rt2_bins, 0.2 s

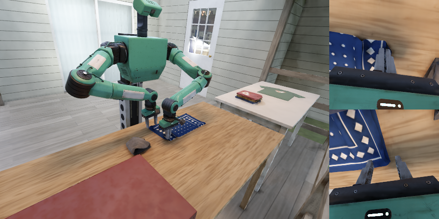R 380 -140 844, -1 11 -99, -4 -99 -11, 50. L 518 -120 821, 0 4 -100, -3 -100 -4, 2. Base. Camera 1084 -690 1391, -66 61 -44, 65 75 7

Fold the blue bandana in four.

0 130 129 125 127 127 128 133 128 128 128 128 128 128 255 128 128 128
